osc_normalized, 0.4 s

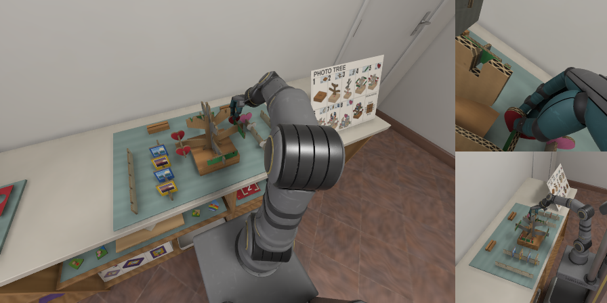R 486 -101 153, 5 26 -96, 100 1 5, 5, tips 13 30 104, 17 48 105, 4 47 105. Base. Head -23 51. Camera 9 128 577, 58 -25 -78, -39 -92 0

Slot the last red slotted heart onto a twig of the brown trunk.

[0.000, 0.000, 0.000, 0.000, 0.000, 0.000, 0.60, -0.002, -0.035, 0.002, 0.000, 0.029, 0.000, 0.000, 0.035, 0.001, 0.000, 0.000, 0.000, 0.000, 0.000]
